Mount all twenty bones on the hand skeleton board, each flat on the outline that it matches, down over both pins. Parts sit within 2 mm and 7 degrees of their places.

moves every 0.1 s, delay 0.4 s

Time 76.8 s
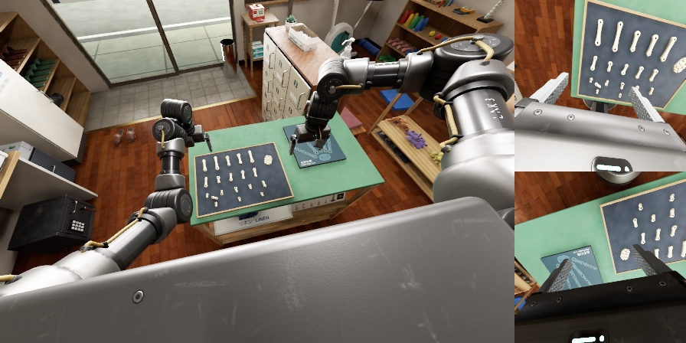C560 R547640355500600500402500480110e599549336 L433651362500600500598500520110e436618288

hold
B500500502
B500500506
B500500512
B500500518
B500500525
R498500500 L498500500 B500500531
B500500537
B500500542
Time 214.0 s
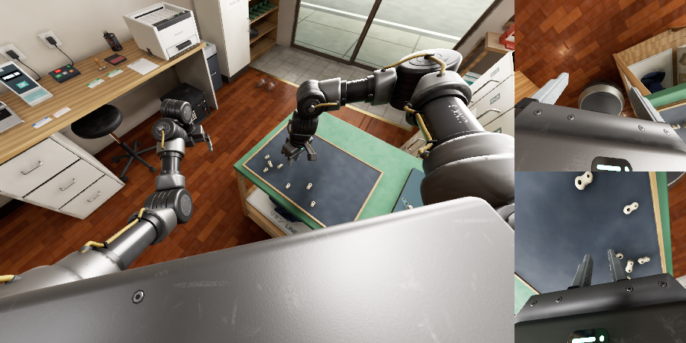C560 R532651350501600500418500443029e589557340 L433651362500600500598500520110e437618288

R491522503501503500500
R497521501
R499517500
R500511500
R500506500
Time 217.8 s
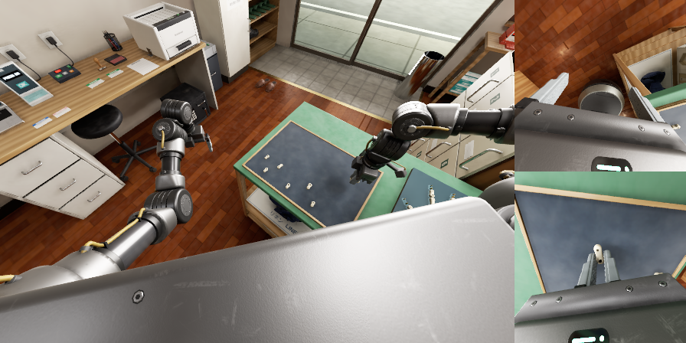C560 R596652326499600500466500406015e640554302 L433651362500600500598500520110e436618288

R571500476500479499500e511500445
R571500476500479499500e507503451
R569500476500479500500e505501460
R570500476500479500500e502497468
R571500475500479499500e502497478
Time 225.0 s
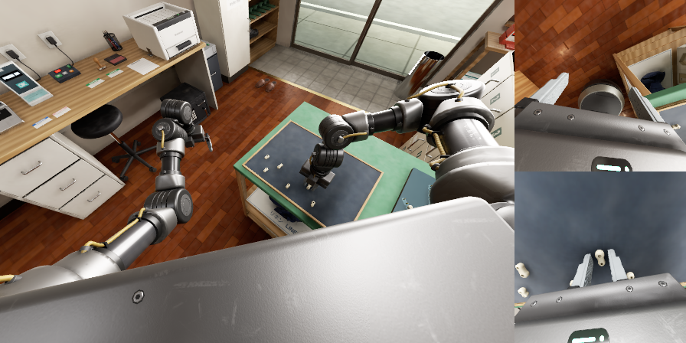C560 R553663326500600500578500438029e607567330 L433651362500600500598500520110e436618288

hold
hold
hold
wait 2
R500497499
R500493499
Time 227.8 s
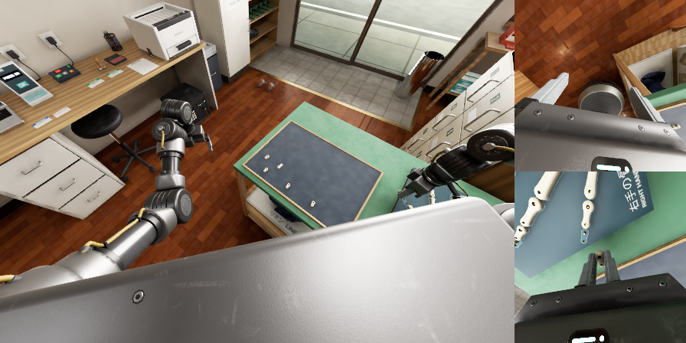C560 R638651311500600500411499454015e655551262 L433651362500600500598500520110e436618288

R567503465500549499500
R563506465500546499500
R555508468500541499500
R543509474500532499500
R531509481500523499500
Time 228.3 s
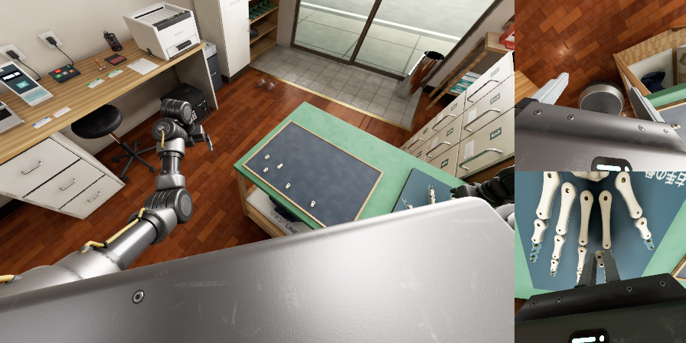C560 R672652296500600500407500536015e656551247 L433651362500600500598500520110e436618288

R519508488500514499500
R509506495500507500500
hold
hold
hold
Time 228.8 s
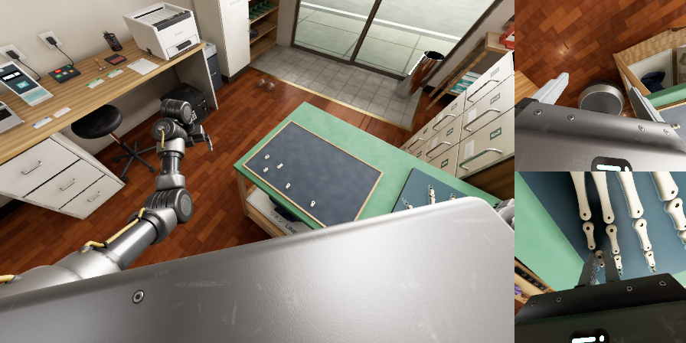C560 R696655282500600500446500584015e656553248 L433651362500600500598500520110e436618288

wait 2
R500501499
R500503499500501500500
R499505500
R499506500
R499506500
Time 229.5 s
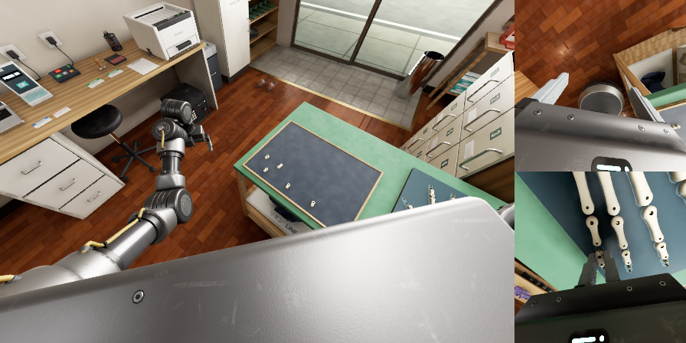C560 R699657281500600500451500587015e656554250 L433651362500600500598500520110e436618288

R500506500e499506501
R500505500
R500505500
R500504500
hold
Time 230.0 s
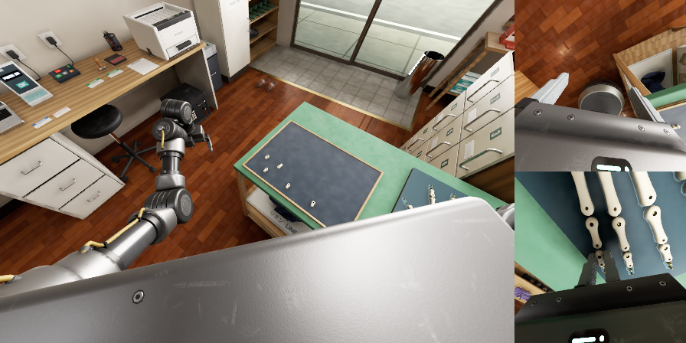C560 R699660280500600500452500588015e656556250 L433651362500600500598500520110e436618288

hold
hold
R500500499500500500510
R500500499500500500507
hold
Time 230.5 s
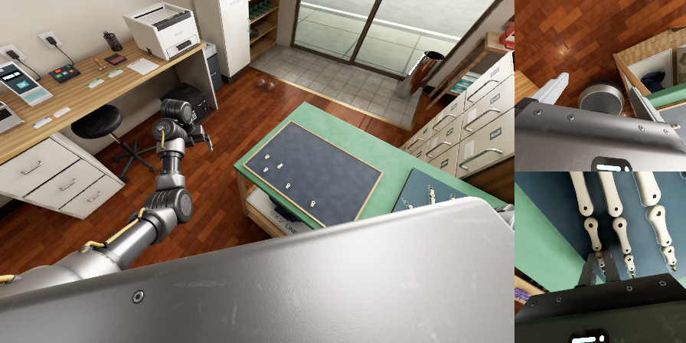C560 R699662281500600500452500588015e656557251 L433651362500600500598500520110e436618288

hold
R500498500
R500494500
R500488500
R499483500
R494480502500497500500
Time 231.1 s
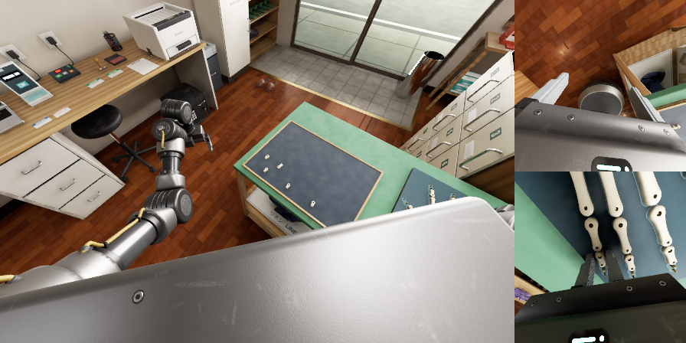C560 R699662280500600500452500588022e655557251 L433651362500600500598500520110e436618288

R486480505500493500500
R475484510500486500500
R462490515500479500500
R449496521500472500505
R437498525500466500500
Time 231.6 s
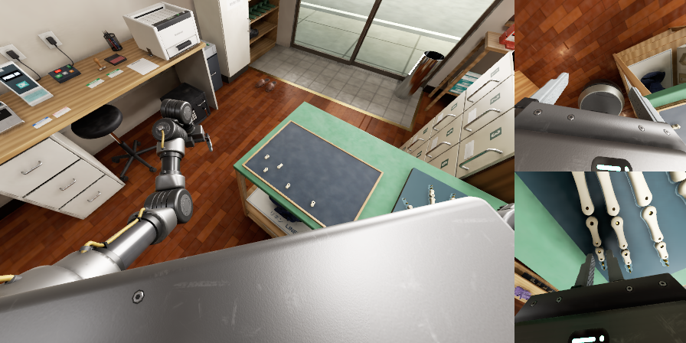C560 R698656281500600500451500587022e656555248 L433651362500600500598500520110e436618288

R430499528500462500500e500497501
R427500529500460501500e501499511
R426500530500459501500e501502520
R427500529500459501500e501502530
R427500530500459501500e500503538
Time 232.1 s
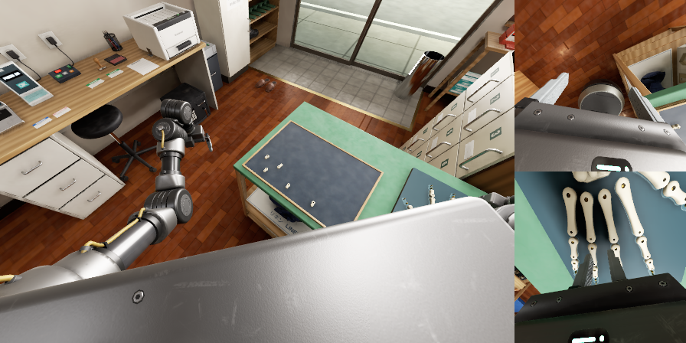C560 R679651289501600500423500563027e655551241 L433651362500600500598500520110e436618288

R426500529500459501500
R426500529500460500500
R426500529500460500500
R426500529499460501500
R426500530499459501500
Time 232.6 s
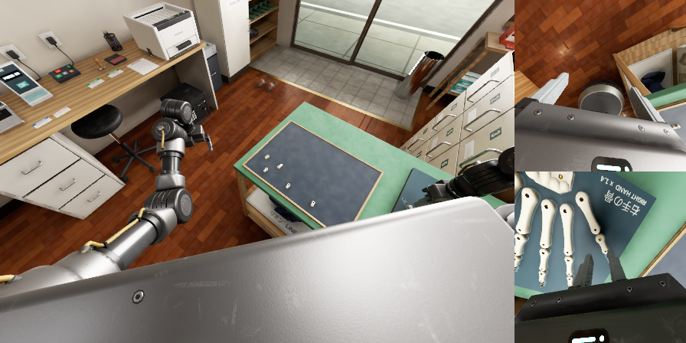C560 R644651302500600500400500501027e656551252 L433651362500600500598500520110e436618288

R427500529500460500500e468504578
R426500529500460500500e460505578
R426499530500460500500e451503577
R427499529500460501500
R427499529500459501500
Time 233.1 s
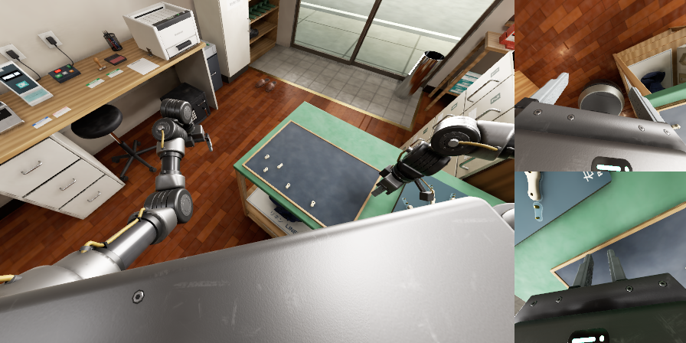C560 R605651318500600500426500433027e646554290 L433651362500600500598500520110e436618288

R428499528500460500500
R427500529500460500500
R427500529500460500500e431500544
R429500528500461500500e430496537
R431500527501462500500
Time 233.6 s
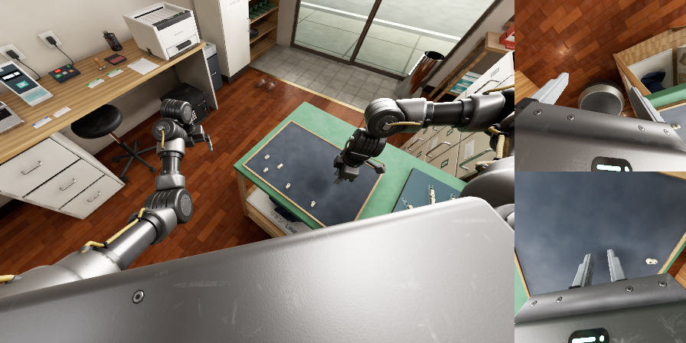C560 R574651330500600500477500403027e627556317 L433651362500600500598500520110e436618288

R439503524501467501500
R450507519500473501500
R466513513500481500500
R481519508500489500500
R491521504501494500500
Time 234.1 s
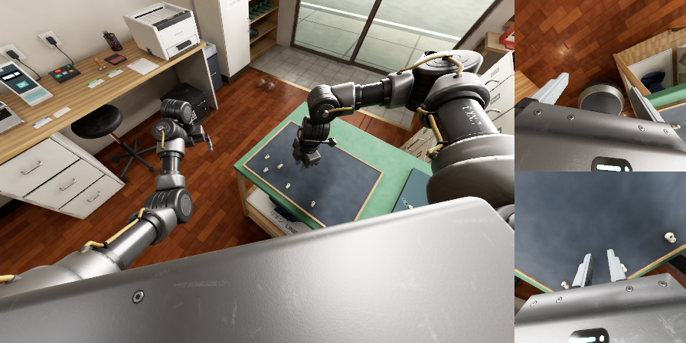C560 R539652344501600500542499409027e593556338 L433651362500600500598500520110e436618288

R497521502
R499517500
R500512500
R500506500
hold
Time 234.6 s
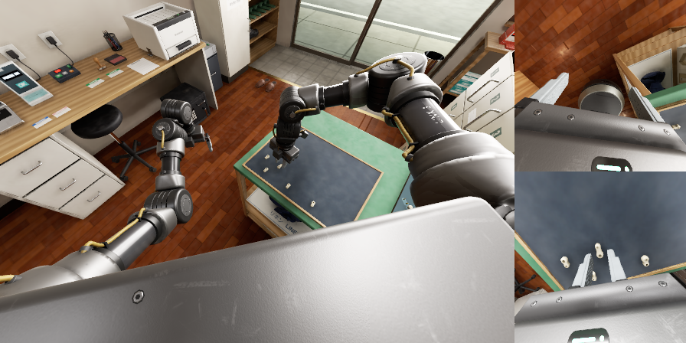C560 R524658351501600499567499426027e576561342 L433651362500600500598500520110e437618288

hold
hold
R500500500500500500473
hold
hold
